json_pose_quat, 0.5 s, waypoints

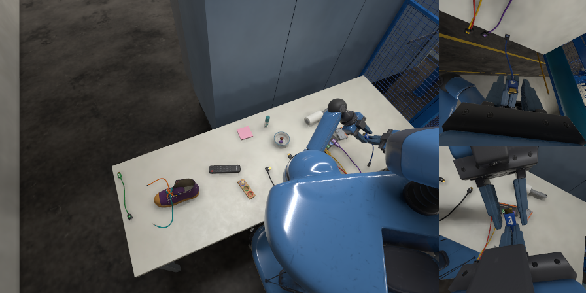R 485 -146 240, 47 48 -74, 87 -39 30, 6. L 493 -120 252, -14 -78 -61, 87 -39 30, 37. Base. Camera -217 385 1250, 47 13 -87, 20 -98 -4
{"right": {"position": [0.485, -0.146, 0.240], "rotation": [0.060, -0.753, -0.549, -0.359], "gripper": 0.006}, "left": {"position": [0.493, -0.120, 0.252], "rotation": [0.345, 0.786, 0.430, -0.280], "gripper": 0.037}, "base": [0.000, 0.000, 0.000]}

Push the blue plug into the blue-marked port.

{"right": {"gripper": 0.000}, "left": {"position": [0.501, -0.089, 0.267], "rotation": [0.363, 0.791, 0.418, -0.262], "gripper": 0.092}}
